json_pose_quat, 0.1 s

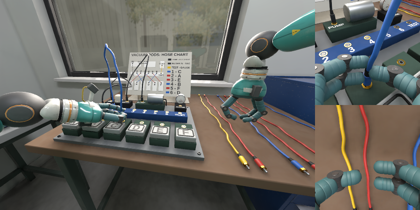R 529 -292 52, -1 -1 -100, -22 -98 1, 14, tips 0 -16 130, 12 16 131, -12 15 131. L 551 128 68, 67 -64 -39, -70 -72 -2, 1, tips 0 10 128, 12 -5 133, -12 -11 131. Base. Head 0 23. Camera 200 0 251, 92 0 -39, 0 -100 0
{"right": {"position": [0.529, -0.292, 0.052], "rotation": [0.004, 0.994, -0.109, -0.005], "gripper": 0.014, "thumb": [0.000, -0.016, 0.130], "index": [0.012, 0.016, 0.131], "middle": [-0.012, 0.015, 0.131]}, "left": {"position": [0.551, 0.128, 0.068], "rotation": [0.201, 0.769, -0.319, 0.516], "gripper": 0.001, "thumb": [0.000, 0.010, 0.128], "index": [0.012, -0.005, 0.133], "middle": [-0.012, -0.011, 0.131]}, "base": [0.000, 0.000, 0.000], "head": [0.000, 0.402]}

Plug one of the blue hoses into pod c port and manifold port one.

{"right": {"position": [0.530, -0.292, 0.053]}, "left": {"position": [0.551, 0.127, 0.069], "rotation": [0.200, 0.768, -0.320, 0.518], "gripper": 0.000, "thumb": [0.000, -0.002, 0.121], "index": [0.012, 0.008, 0.123], "middle": [-0.012, 0.003, 0.124]}}
